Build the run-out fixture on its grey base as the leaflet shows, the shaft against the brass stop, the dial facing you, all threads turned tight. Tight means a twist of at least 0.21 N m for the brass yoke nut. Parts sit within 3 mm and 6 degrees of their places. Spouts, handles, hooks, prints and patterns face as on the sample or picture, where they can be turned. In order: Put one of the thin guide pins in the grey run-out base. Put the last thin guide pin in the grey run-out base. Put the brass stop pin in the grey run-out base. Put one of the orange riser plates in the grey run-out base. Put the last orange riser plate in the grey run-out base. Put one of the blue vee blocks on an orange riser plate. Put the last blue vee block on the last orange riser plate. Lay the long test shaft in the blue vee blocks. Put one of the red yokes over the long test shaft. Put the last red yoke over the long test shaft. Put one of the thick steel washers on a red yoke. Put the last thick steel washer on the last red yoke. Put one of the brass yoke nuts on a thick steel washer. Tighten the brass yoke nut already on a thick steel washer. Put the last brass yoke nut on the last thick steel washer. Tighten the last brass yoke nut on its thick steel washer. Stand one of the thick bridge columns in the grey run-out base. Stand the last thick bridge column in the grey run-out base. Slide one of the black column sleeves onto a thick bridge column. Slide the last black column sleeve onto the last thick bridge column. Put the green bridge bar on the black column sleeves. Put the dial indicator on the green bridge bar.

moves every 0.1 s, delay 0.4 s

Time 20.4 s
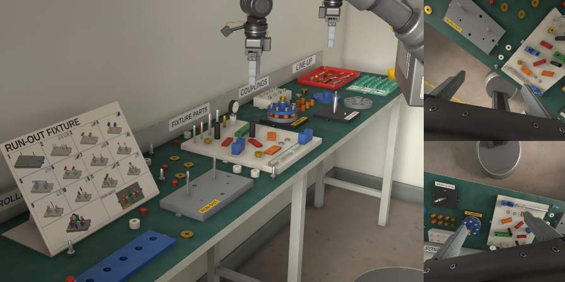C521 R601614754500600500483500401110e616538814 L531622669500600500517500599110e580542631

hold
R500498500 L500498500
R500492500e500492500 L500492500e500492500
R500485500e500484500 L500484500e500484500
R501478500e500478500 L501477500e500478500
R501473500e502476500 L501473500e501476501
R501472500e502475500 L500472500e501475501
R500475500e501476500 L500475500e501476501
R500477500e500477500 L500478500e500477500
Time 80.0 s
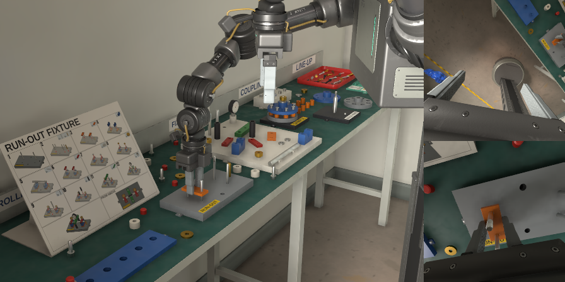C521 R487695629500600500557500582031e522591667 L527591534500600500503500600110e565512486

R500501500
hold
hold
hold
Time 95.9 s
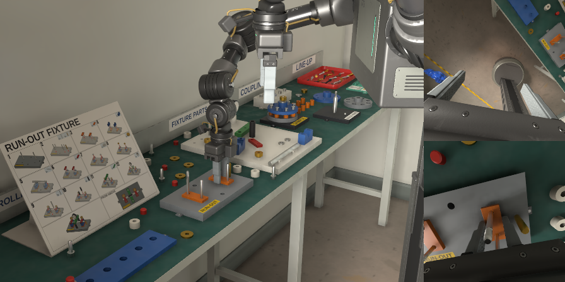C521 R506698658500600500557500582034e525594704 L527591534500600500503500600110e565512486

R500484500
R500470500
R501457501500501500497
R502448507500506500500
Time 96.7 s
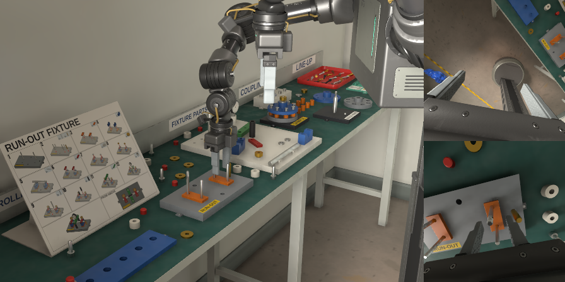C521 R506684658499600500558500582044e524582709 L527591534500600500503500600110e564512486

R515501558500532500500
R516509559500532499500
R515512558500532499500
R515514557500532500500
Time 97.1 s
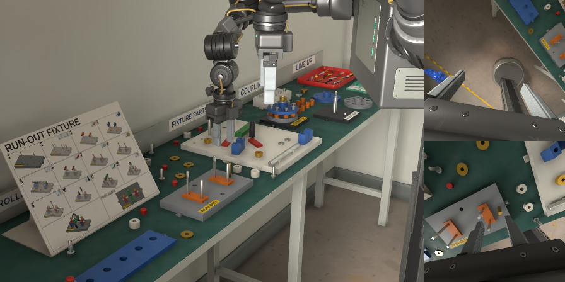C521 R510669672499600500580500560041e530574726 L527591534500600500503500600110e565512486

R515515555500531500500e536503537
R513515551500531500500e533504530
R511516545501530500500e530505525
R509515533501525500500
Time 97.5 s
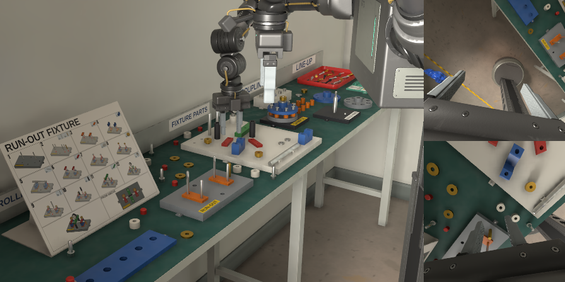C521 R516673695500600500598500519041e545577745 L527591535500600500503500600110e565512486

R505512519500518500500
R502507507500510500500
hold
hold
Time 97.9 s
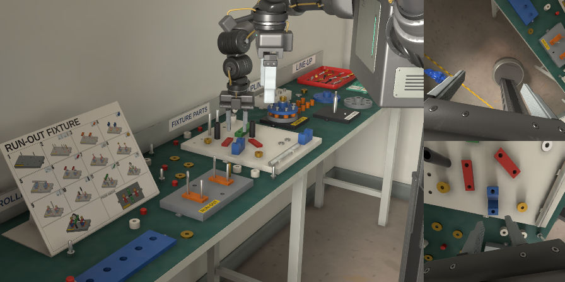C521 R522679715500600500597500476041e557579755 L527591535500600500503500600110e565512486

R500499500
hold
hold
R500503500
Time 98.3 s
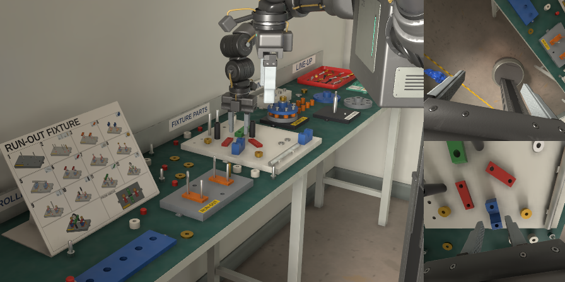C521 R522682718500600500593500463041e558580756 L527591534500600500503500600110e565512486

R500507499
R500511499
R500513500
R500514500
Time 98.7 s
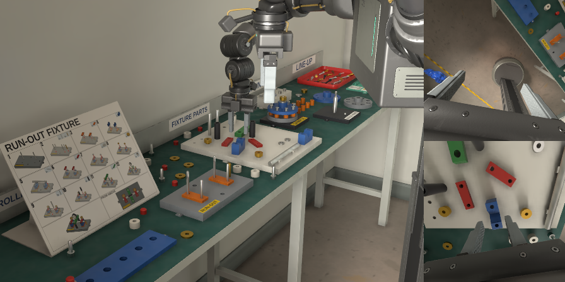C521 R522682719500600500593500464041e558580756 L527591534500600500503500600110e564512486

R500514500
R500515500
R500514500
R500514500
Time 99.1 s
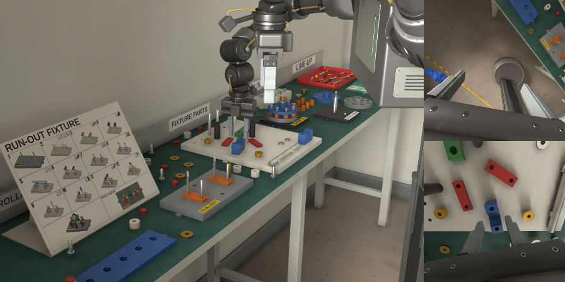C521 R522687718500600500593500464041e557583755 L527591534500600500503500600110e564512486

R500514500
R500513500
R501511500
R500507500
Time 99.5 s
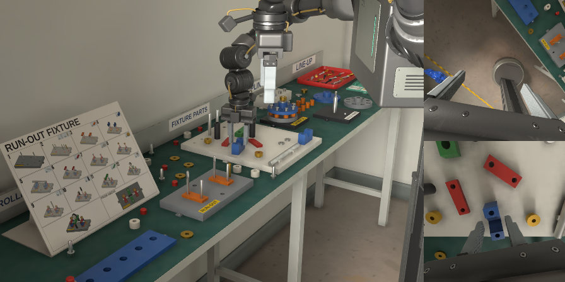C521 R522693718500600500593500464041e557587753 L527591534500600500503500600110e564512486

hold
hold
R501500500
R501500500500500500460
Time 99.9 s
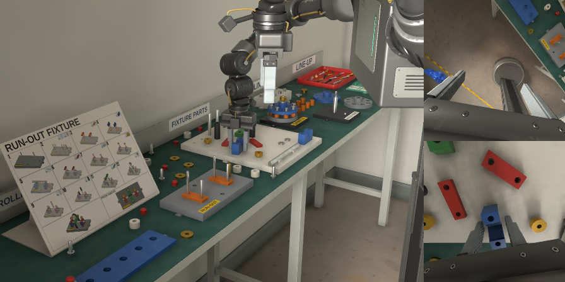C521 R522697718500600500593500464041e556589752 L527591534500600500503500600110e564512486

hold
R500500500
hold
hold
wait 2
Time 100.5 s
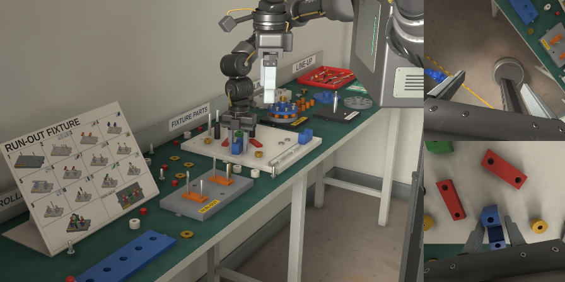C521 R522698718500600500593500464027e556590752 L527591534500600500503500600110e564512486

hold
R500494500
R499487498500499500500
R496475490500496500500e494484500
R492465480500492500500
R488463469500488500500
R484466459500484500500
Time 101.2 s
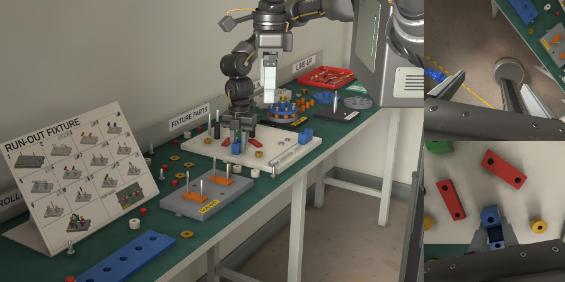C521 R522697718500600500593500464026e556589753 L527591535500600500503500600110e564512486

R482472452500481500500
R480477450500481500500
R480481449500481500500e466491462
R481483450500481500500e468491460
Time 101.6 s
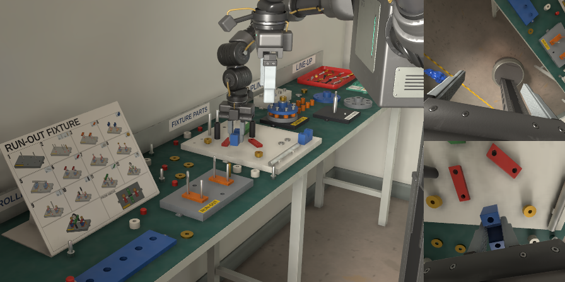C521 R519684709500600500597500476026e549582749 L527591535500600500503500600110e564512486

R481483449500481500500e469488457
R480482448500481500500
R481482449500481500500
R481483449500481501500
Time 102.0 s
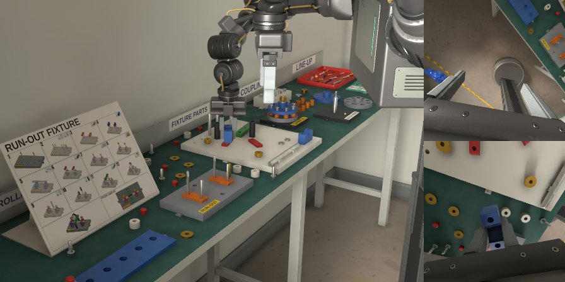C521 R511676690500600500600500503026e536578734 L526591535500600500503500600110e564512486

R481483449500482501500
R481483449500482500500
R481484449499481500500e485483447 Le500500500
R480488448499481501500e488480443 Le500500500
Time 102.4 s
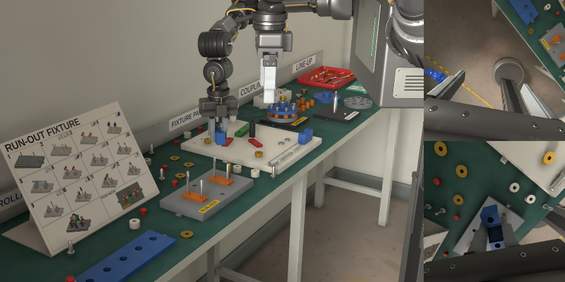C521 R503669669500600500595500530026e525574716 L527591534500600500503500600110e565512486

R480496448500481501500e492488441
R481505451500481500500e495501441
R486520464500481500500e500514454
R491531478500482501500e502523468
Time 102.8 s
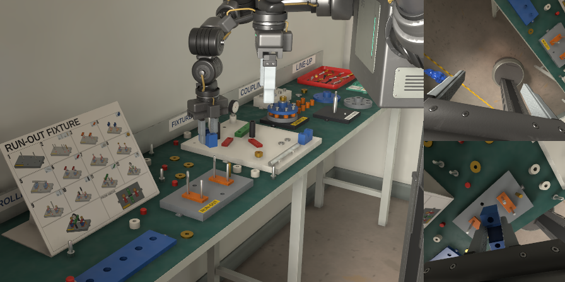C521 R495663648500600500584500554026e519568694 L527591535500600500503500600110e565512486

R497529492500485501500
R499519500499489501500
R500509502499494500500
R501503501500498500500
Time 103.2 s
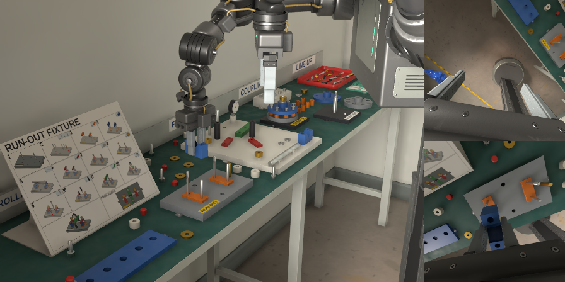C521 R488668630501600500567499574026e518573674 L527591534500600500503500600110e565512486

R501499500
hold
hold
R501499500
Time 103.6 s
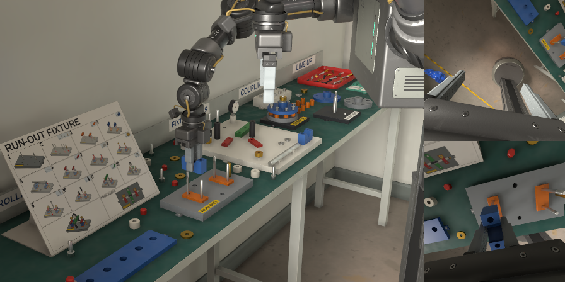C521 R487676629500600500556500583026e519576672 L527591535500600500503500600110e565512486

R501501501
R501503500
R501504500
R501504500
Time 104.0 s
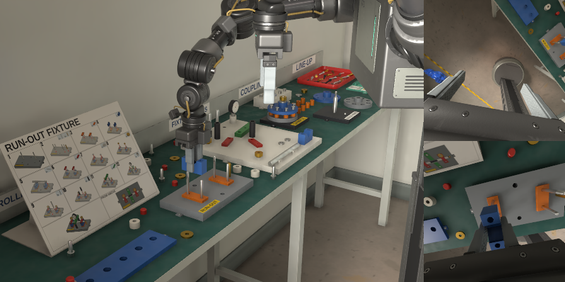C521 R487675629500600500556500583026e519576673 L527591534500600500503500600110e565512486

R500504500
R500504500
R501505500
R501505500
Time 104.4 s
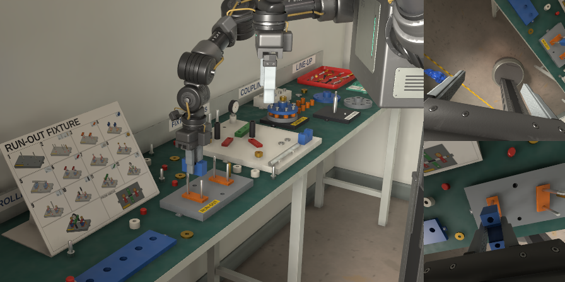C521 R487677629500600500556500583026e519578672 L527591534500600500503500600110e565512486

R501505500
R500504500
R500504500
R500504500
